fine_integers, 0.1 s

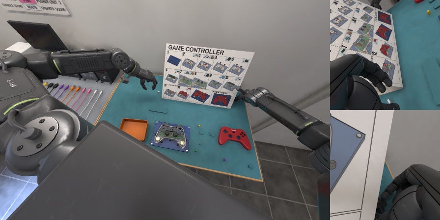R 694 -157 18, 14 26 -95, 94 -35 4, 15, tips 12 20 105, 13 58 106, 6 36 62, -8 34 55, -18 33 50. L 430 304 122, 0 0 -100, -64 77 0, 25, tips 12 -20 105, 20 -58 105, 5 -58 105, -8 -34 55, -18 -33 50. Base. Head 29 59. Camera 114 34 565, 45 25 -86, 48 -88 0
69355,-15684,1843,-24422,-17019,-4028,1483,1233,1981,10481,1265,5826,10583,558,3620,6232,-832,3361,5526,-1801,3289,5005,43018,30368,12236,-10736,29496,-14,2535,1241,-2012,10477,1989,-5819,10520,477,-5796,10519,-823,-3368,5518,-1800,-3283,4970,0,0,0,5023,10235

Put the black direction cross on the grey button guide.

69325,-15681,1793,-24424,-17016,-4026,1071,1233,2381,10481,1265,5326,10583,553,3619,6240,-835,3346,5550,-1734,3308,4951,43026,30384,12228,-10738,29498,-2,2538,1234,-1945,10477,1991,-5814,10522,479,-5781,10514,-827,-3361,5467,-1788,-3345,4913,-9,-4,-2,5019,10235
